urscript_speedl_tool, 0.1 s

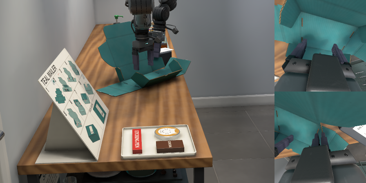R 73 518 2118, -15 98 -15, 25 18 95, 10. L 5 526 1959, 0 100 0, 69 0 72, 88. Base. Camera 607, -2 32 95, 100 5 0

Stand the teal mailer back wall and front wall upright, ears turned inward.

speedl(in_tool([0.000, 0.000, 0.000, 0.00, 0.00, 0.00]), a=5) # right
rq_move(228) # right
speedl(in_tool([0.000, 0.003, 0.227, 0.00, 0.00, 0.00]), a=5) # left
rq_move(16) # left
set_base([0.000, 0.000, 0.00])
